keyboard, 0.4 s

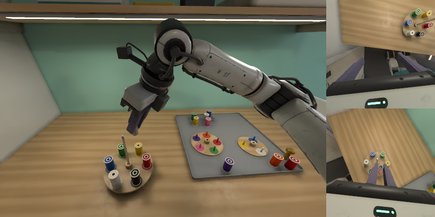R -89 237 300, -40 89 23, 49 0 87, 19. L -355 176 100, 0 100 0, 94 0 34, 128. Base. Head -20 30. Camera 473, 0 50 87, 100 0 0

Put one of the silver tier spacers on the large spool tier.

R> a13 r2 s3 x7
